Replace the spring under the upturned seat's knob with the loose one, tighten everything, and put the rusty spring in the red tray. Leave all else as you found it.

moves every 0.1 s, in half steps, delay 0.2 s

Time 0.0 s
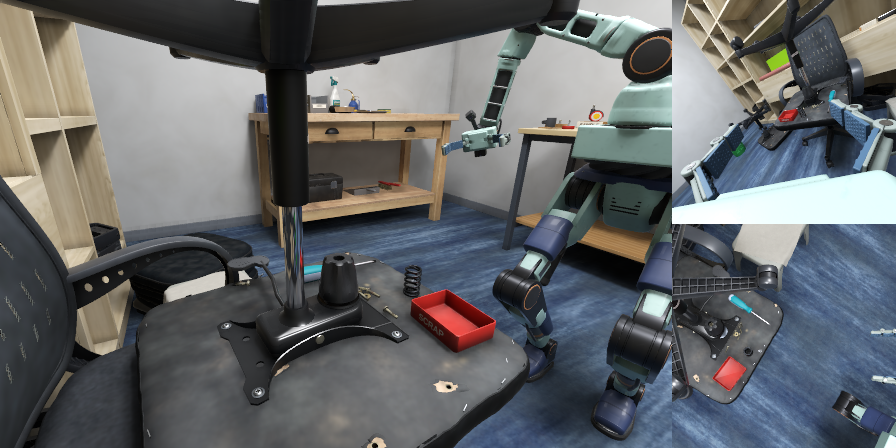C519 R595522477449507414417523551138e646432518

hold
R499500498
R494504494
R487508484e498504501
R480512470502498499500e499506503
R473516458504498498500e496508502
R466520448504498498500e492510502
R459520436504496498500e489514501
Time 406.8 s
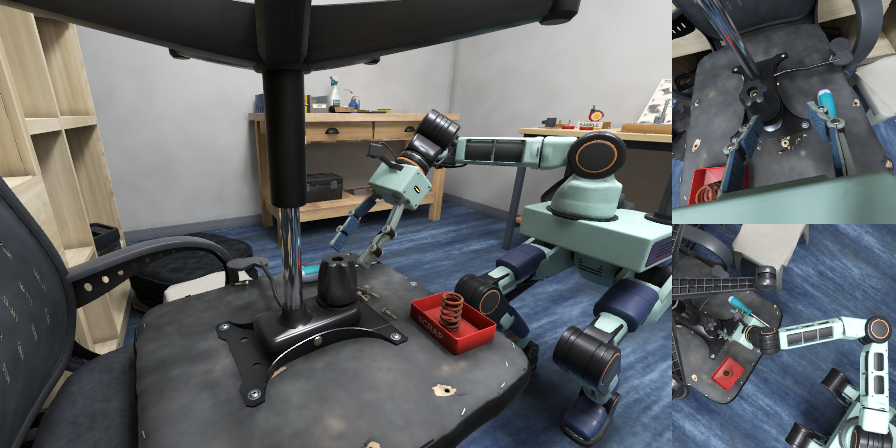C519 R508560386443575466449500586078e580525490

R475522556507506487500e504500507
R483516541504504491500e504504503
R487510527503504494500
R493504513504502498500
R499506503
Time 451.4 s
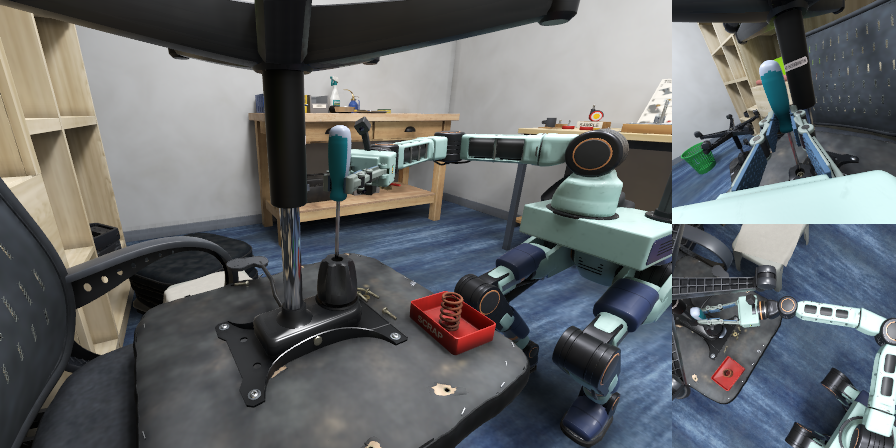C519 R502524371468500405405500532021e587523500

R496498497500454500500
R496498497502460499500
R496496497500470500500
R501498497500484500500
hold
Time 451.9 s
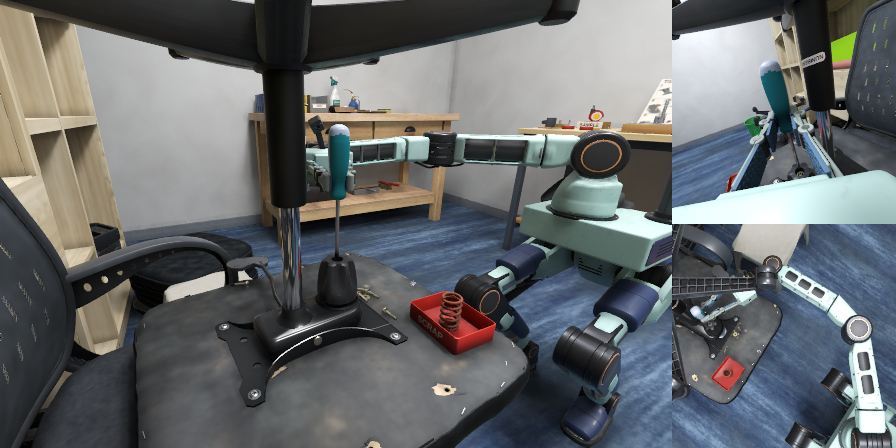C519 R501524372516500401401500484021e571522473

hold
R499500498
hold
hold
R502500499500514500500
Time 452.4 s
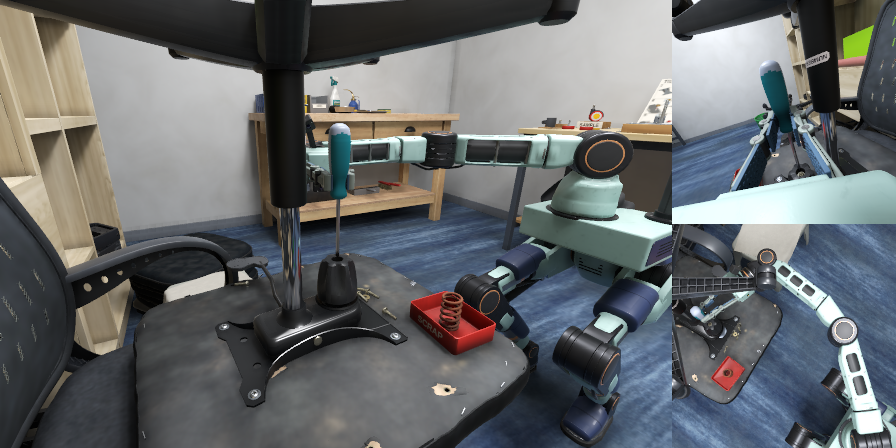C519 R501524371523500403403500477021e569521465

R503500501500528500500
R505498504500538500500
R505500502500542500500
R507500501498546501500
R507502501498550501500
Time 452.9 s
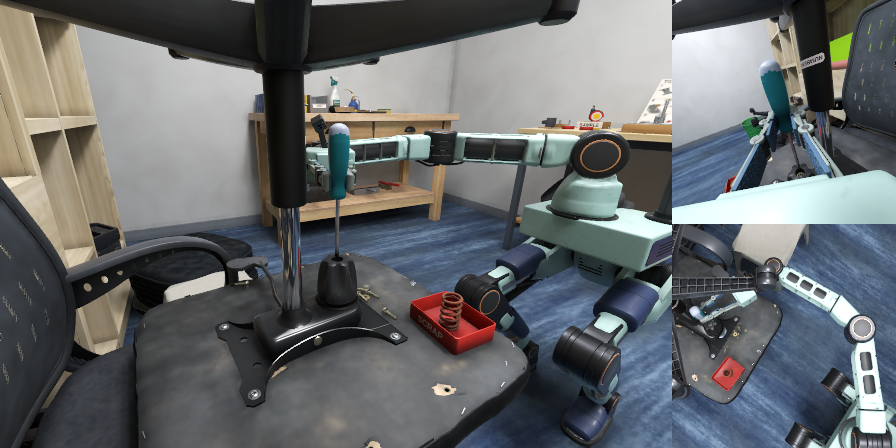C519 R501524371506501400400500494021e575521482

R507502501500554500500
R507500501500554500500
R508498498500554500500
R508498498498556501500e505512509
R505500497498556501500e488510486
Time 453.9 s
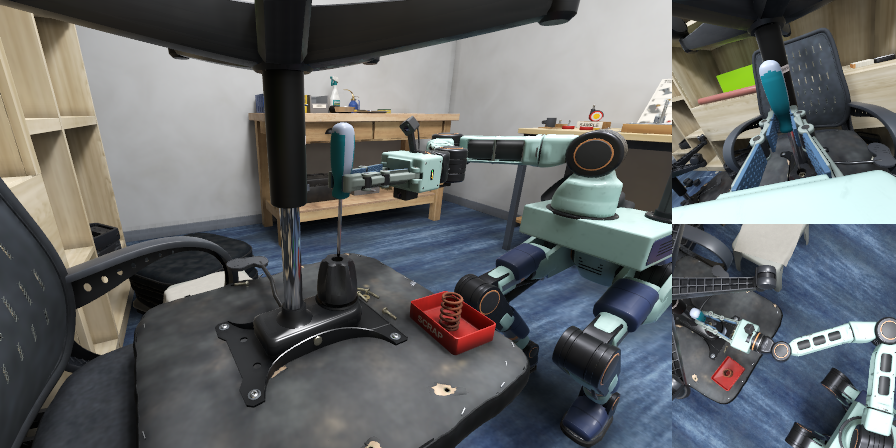C519 R505524369419500441441500581021e584524496

R498500496500540500500
R498498496500534500500
R498500496500522500500
R497500499
hold
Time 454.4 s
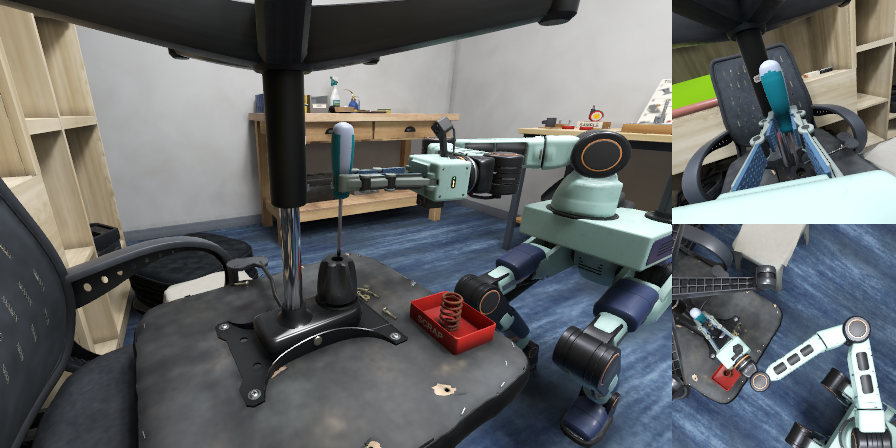C519 R505524368403500476476500597021e572526474

hold
R501510502
R504520503
R498516501
R495506498
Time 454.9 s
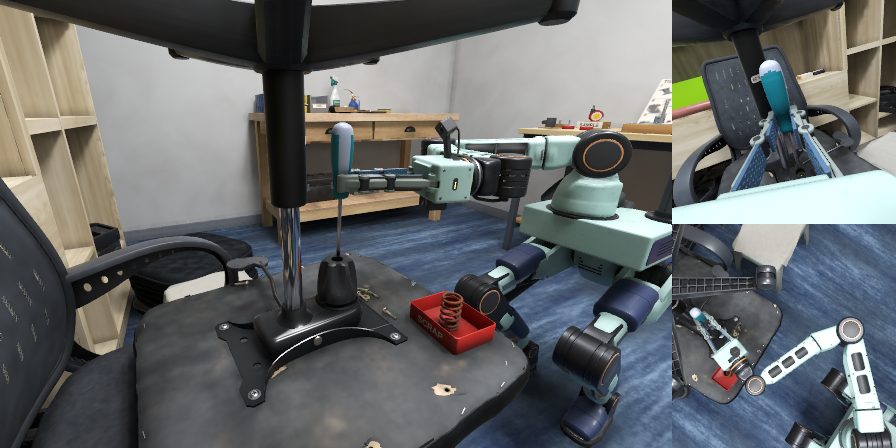C519 R505525369402500479479500598021e571526471

R499502498
R506502499
R501502497
R494502497
R495502496500510500500
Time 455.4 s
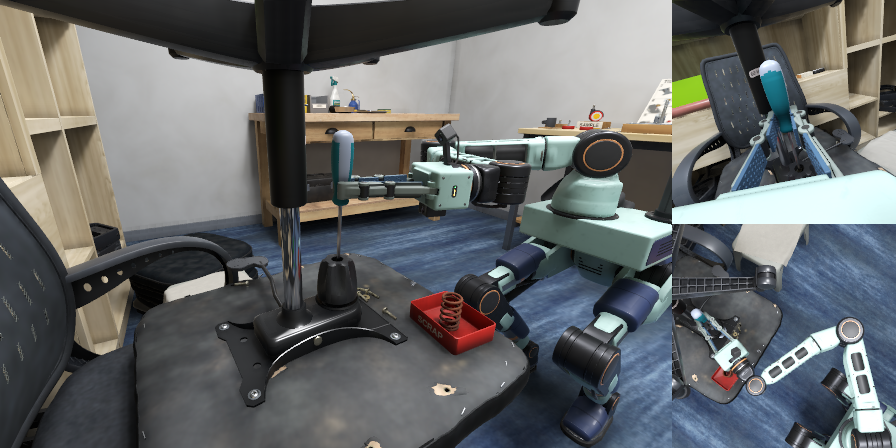C519 R505527368402500479479500598021e571527471

R501502497500522500500
R503500496498530501500
R501500497498530501500
R501496497500518500500
R500490500499504498500
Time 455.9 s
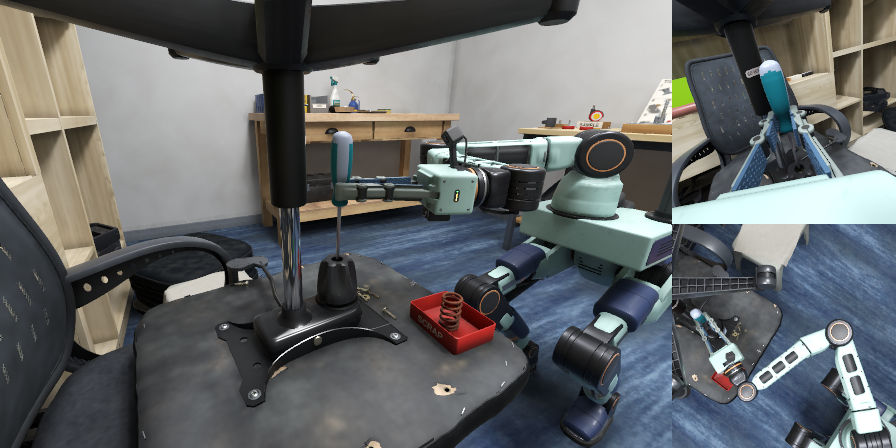C519 R505527368400500494494500600021e568528460

R499488503497482499500
R498490505500462500500
R497494508500448500500
R499498507500440500500
R499500507500436500500e569498644
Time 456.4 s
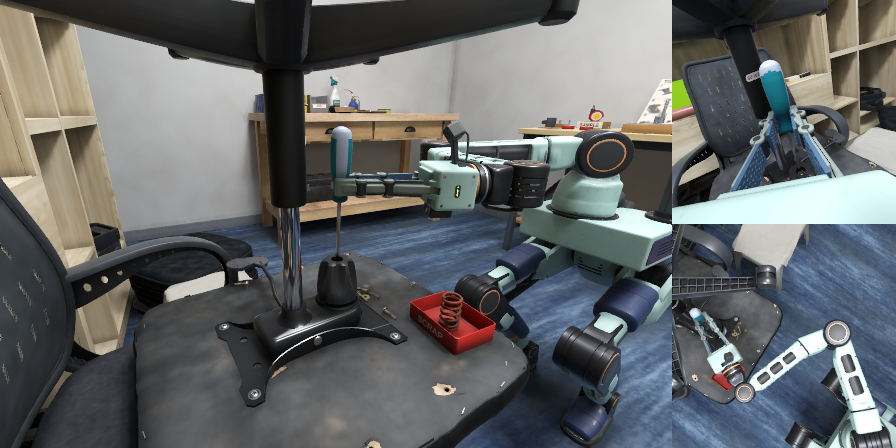C519 R505525368401500488488500599021e568527464

R499500507502436499500
R499500507502434499500
R498500505500434500500
R497500506500434500500
R495498507500434500500
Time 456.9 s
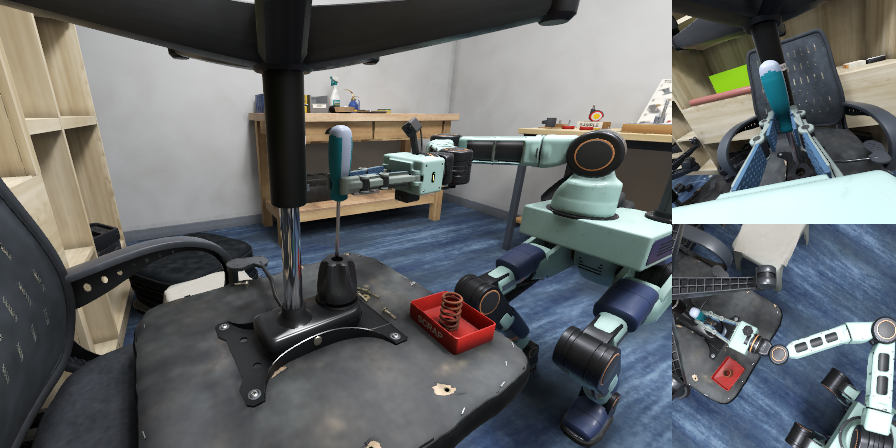C519 R504525369423500436436500577021e585524498

R494498506500436500500
R494498506500438500500
R493498504500440500500
R494498501500446500500
R496498500500456500500
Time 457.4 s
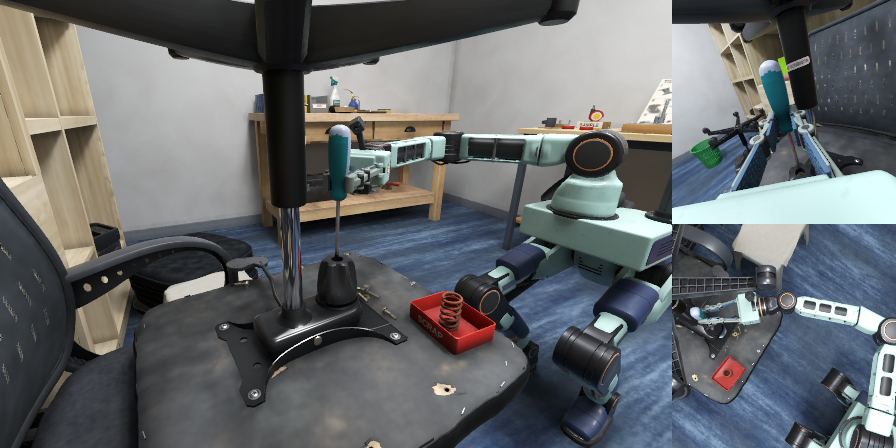C519 R502524371474500403403500526021e586523498

R500498500500476500500
hold
hold
hold
R498510501500498500500
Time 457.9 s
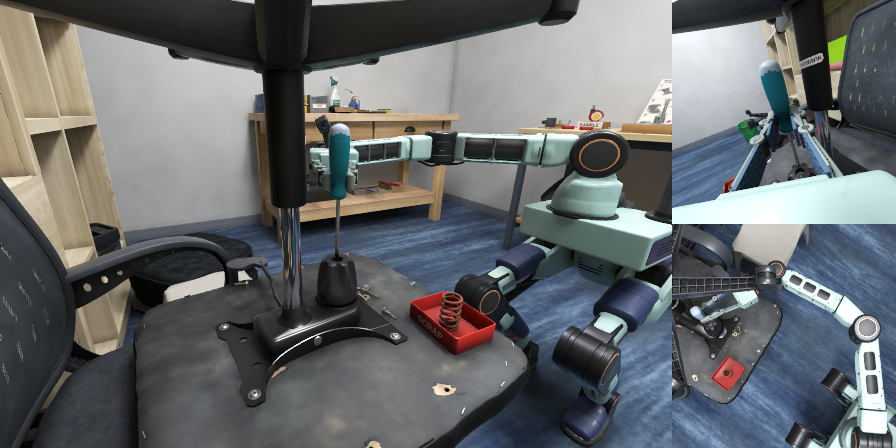C519 R501524371506500400400499494021e575521482

R497520504e496516493
R499516498500498500500e496514493
R502506495e497508495
R501504497
R501504506
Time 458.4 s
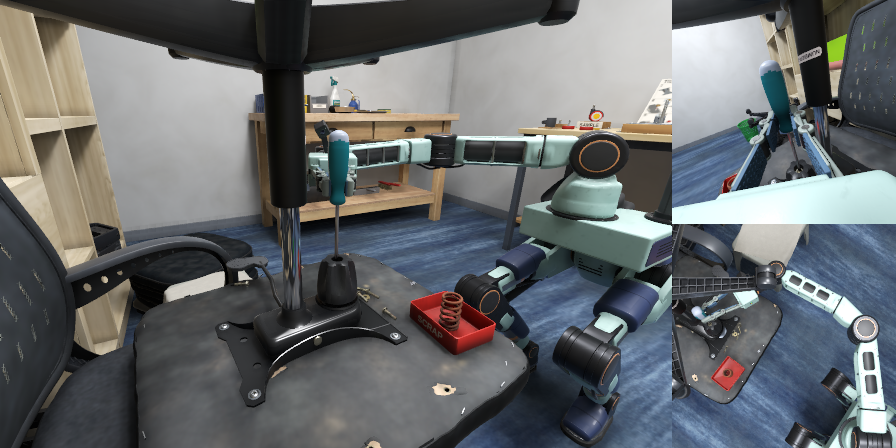C519 R501526372507500400400499493021e575524482

R503504501
R502504495502502499500
R502502495502510499500
R502504499500522500500
R503504501498536501500
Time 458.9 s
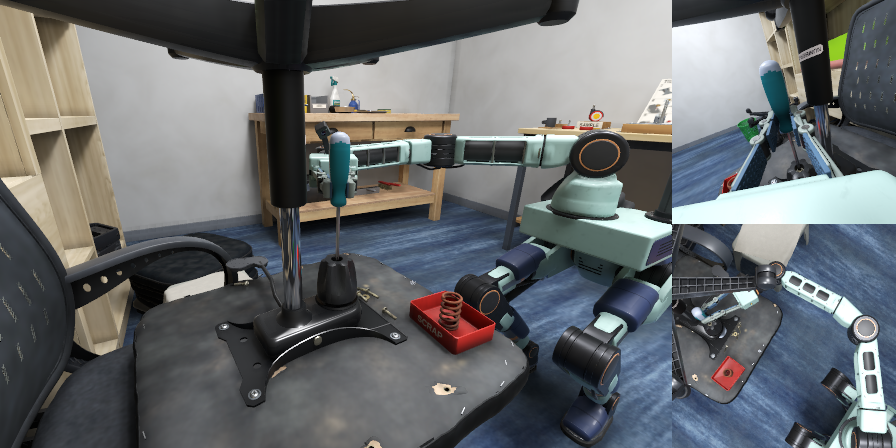C519 R501527371506501400400500494021e575523482

R504504500498544501500
R506504499500548500500
R505504497500550500500
R505504497500548500500
R505504497500548500500
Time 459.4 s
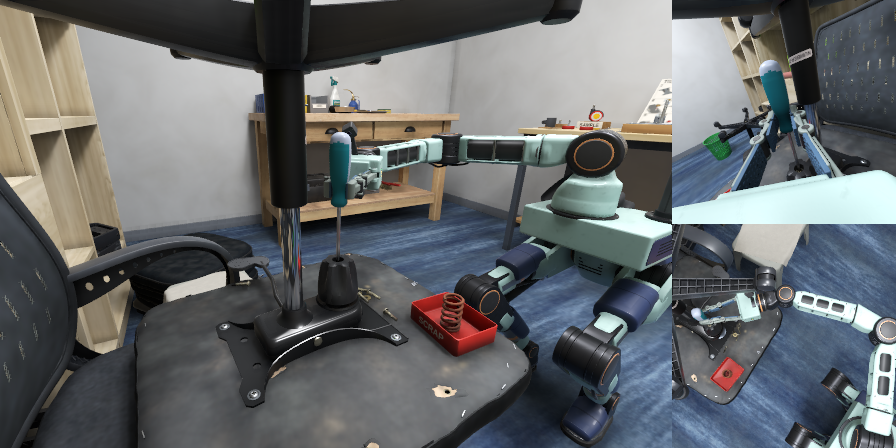C519 R502527371472500404404500528021e586524499

R505504497500550500500e502520499
R504504495500550500500e485518481
R503502496500550500500
R502502495500550500500e459512447
R502502495500548500500
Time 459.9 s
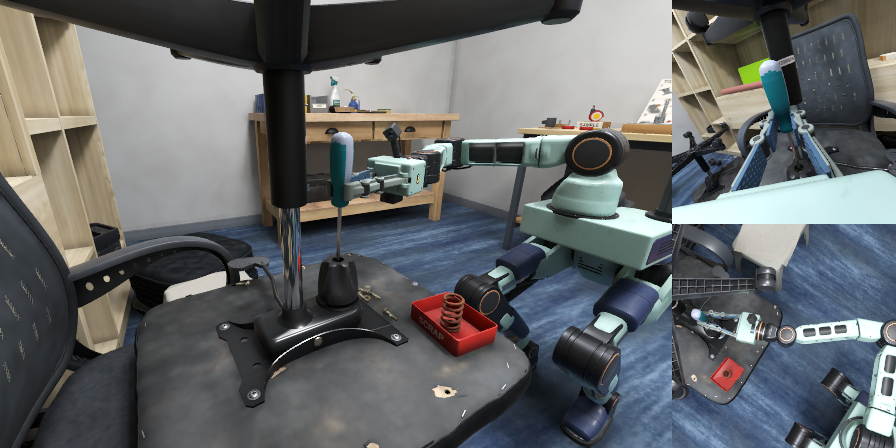C519 R504527370432500427427500568021e589529501

R502500495498548501500
R500500496498550501500
R501500493500550500500
R501500493500544500500
R502498495498534501500
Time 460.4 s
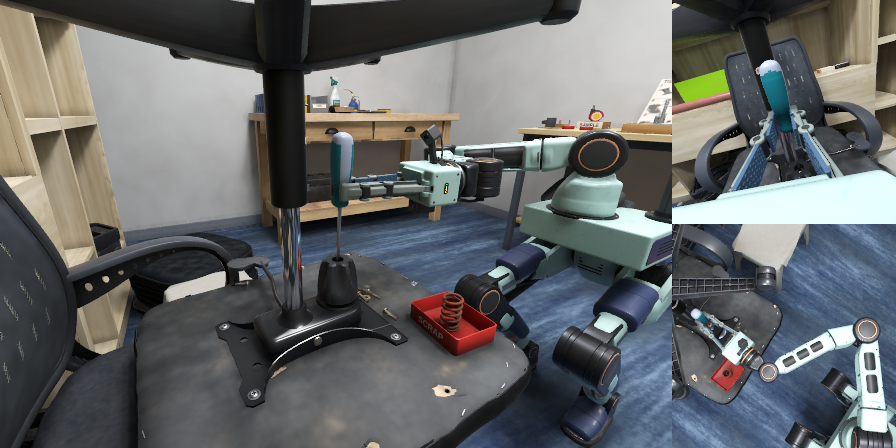C519 R505527369406500465465500594021e576532481

R499492498497518499500
R500488500497502499500
R500488504498480501500
R501492506500462504500
R501496506500448504500
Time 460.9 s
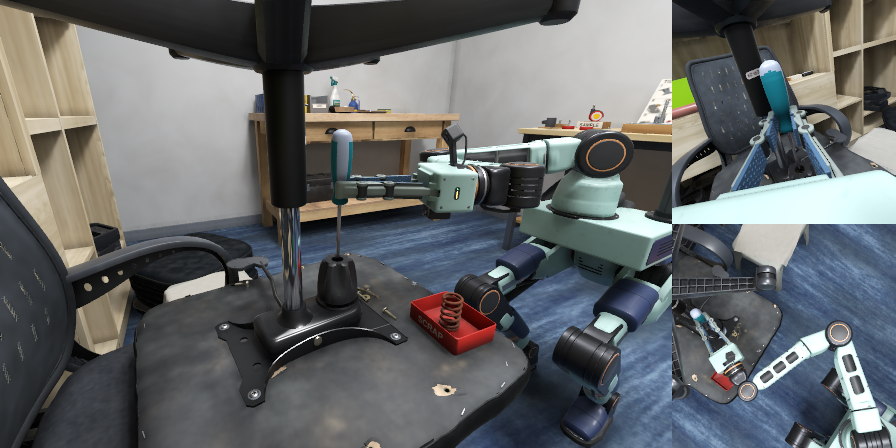C519 R505526368401500489489500599021e569532463

R500498509499440503500
R500500509501436502500
R500500509501436502500
R497502508500436500500
R493500508500436500500
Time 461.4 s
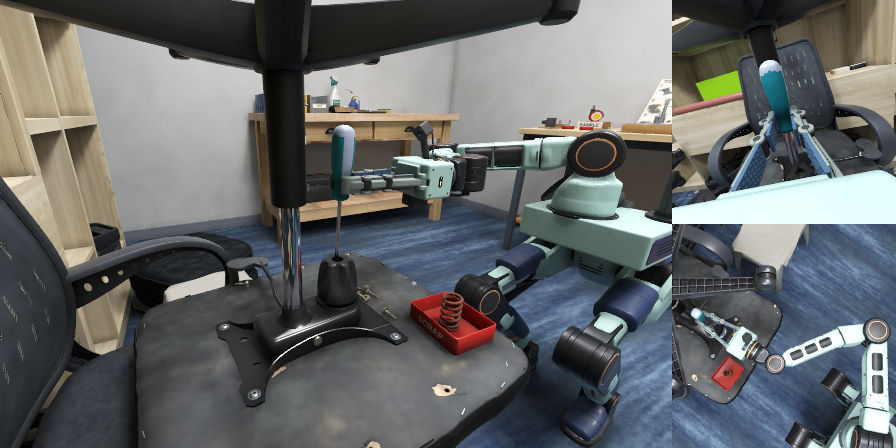C519 R505525370416497445445500584021e583531494

R491500509502436499500
R490498507502436499500
R490498503502436499500
R489498501504438498500
R492496497504440498500
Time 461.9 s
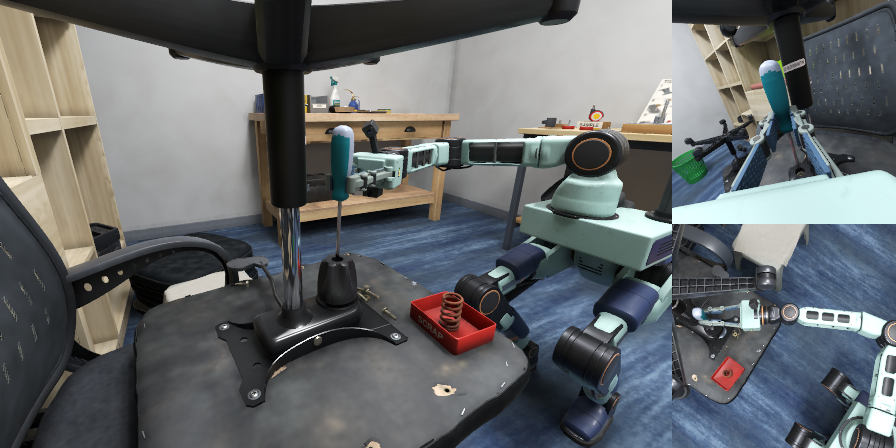C519 R503525372462497407407499538021e589527502

R495496496502448499500
R497498495502458499500
R498498496503476501500
hold
R501500497500498500500
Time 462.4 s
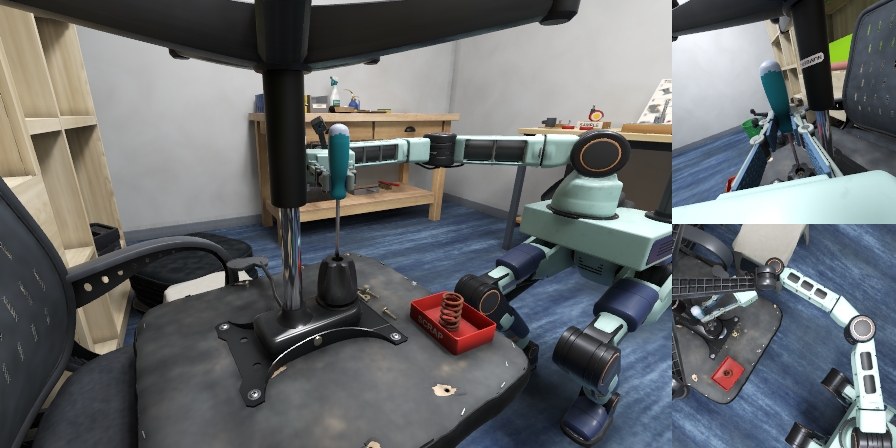C519 R501524372513499401401500487021e572523476

hold
hold
R497510504500502500500
R497520504500504500500e507518514
R500516500
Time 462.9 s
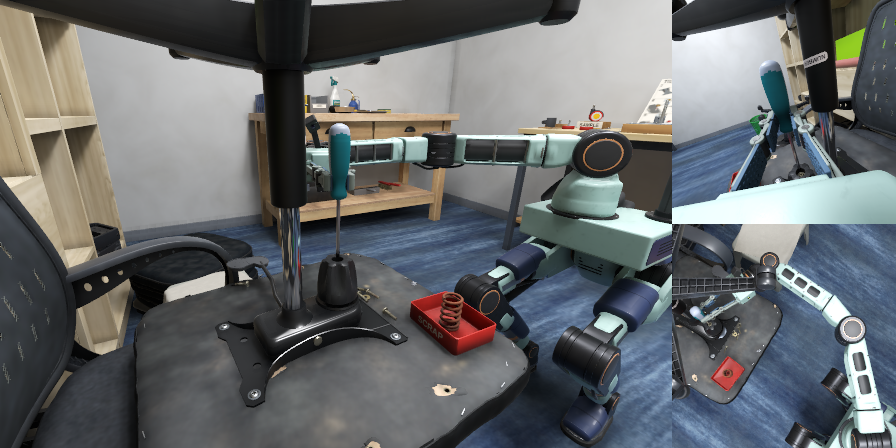C519 R501524371518500402402500482021e571522472

R503506494
R501504497
R502504504
R503504501
R503500496500502500500
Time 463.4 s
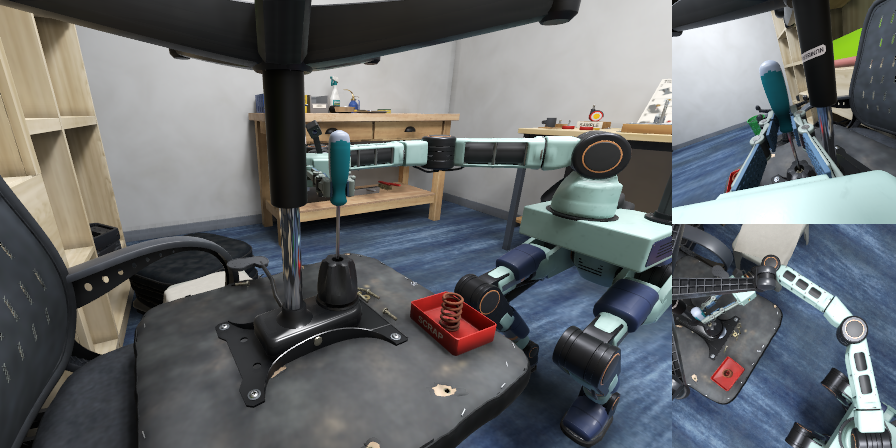C519 R501527371516500401401500484021e571524473

R503502496500510500500
R502504499500522500500
R503504501500536500500
R504504503500546500500
R505504502500550500500e556510584
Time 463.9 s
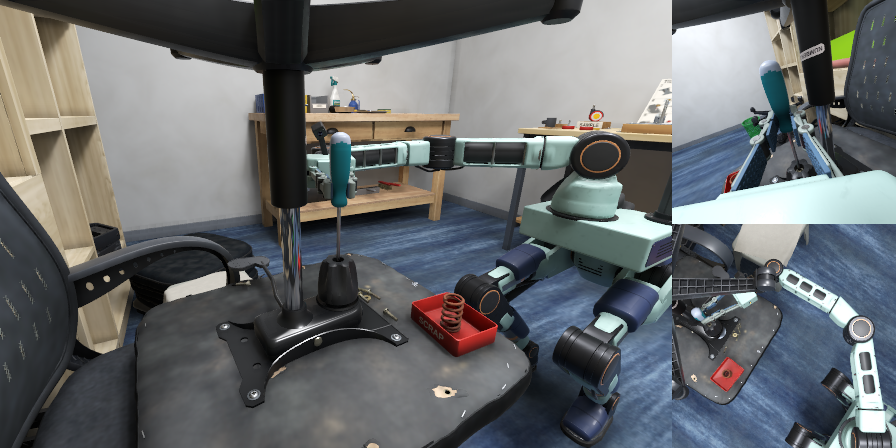C519 R501527371508500400400500492021e575525481

R504504500500550500500
R506504499500548500500
R506504499500550500500
R505504497500550500500
R504504495502550499500
